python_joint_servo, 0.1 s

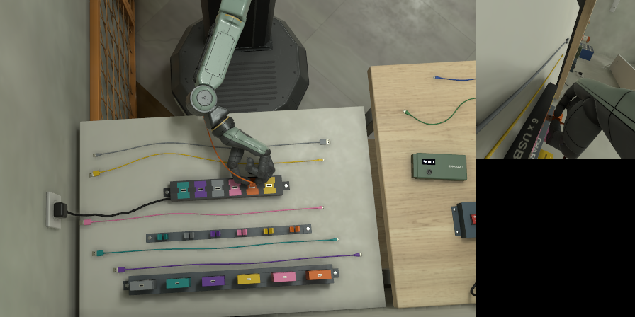R joints 22 -7 96 72 -61 -158, 597 -7 899, 94 -2 -35, 3 100 2, 1, tips 23 42 129, 24 70 131, 8 54 77, -14 51 68. Torso joints 733. Base. Camera 797 -62 2269, -20 2 -98, 6 100 0
arm.servo_j([0.389, -0.116, 1.672, 1.265, -1.059, -2.761])
arm.gripper.move(0.001)
arm.move_thumb(0.023, 0.042, 0.129)
arm.move_index(0.024, 0.070, 0.131)
arm.move_middle(0.008, 0.054, 0.077)
arm.move_ring(-0.014, 0.051, 0.068)
torso.move(0.733)
base.move(0.000, 0.000, 0.000)

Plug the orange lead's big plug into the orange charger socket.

arm.servo_j([0.390, -0.113, 1.676, 1.250, -1.065, -2.740])
arm.gripper.move(0.000)
arm.move_thumb(0.023, 0.047, 0.127)
arm.move_index(0.025, 0.066, 0.129)
